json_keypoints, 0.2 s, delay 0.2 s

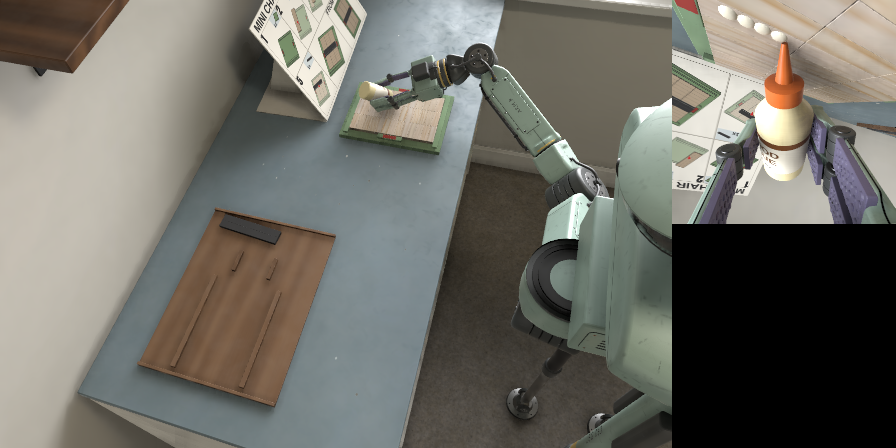R 656 -516 72, 89 24 -38, -35 90 -25, 41. Base. Camera 383 414 1031, 23 -49 -84, -95 -30 -8
{"arm": {"points": [549.0, -544.3, 117.0, 666.9, -543.1, 79.3, 645.7, -488.2, 63.9]}, "base": [0.0, 0.0, 0.000]}

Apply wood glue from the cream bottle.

{"arm": {"points": [548.5, -506.6, 116.6, 665.8, -503.3, 78.6, 645.8, -451.7, 64.3]}, "base": [-0.2, 0.1, 0.000]}
